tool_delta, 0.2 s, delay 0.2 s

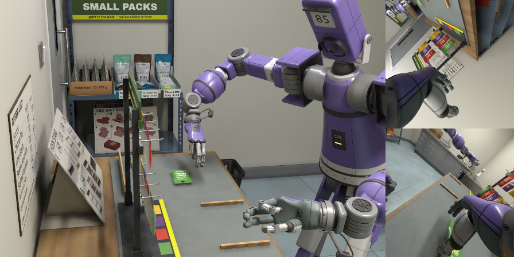R 29 684 1708, -6 99 -10, 21 -8 -97, 77, tips 15 0 124, 24 93 125, 6 93 125, -10 40 66. L 146 505 906, -81 -11 -57, 58 -11 -81, 40, tips 15 -19 125, 24 -74 125, 7 -74 125, -10 -40 66. Base. Camera 757, 1 31 95, 100 -2 0

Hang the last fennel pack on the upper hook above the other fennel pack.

R491504507496503432500t500500500i500500500m500499500r500500500 L500500500500500500501t499500500i500500500m500500500r500500500 B500500500
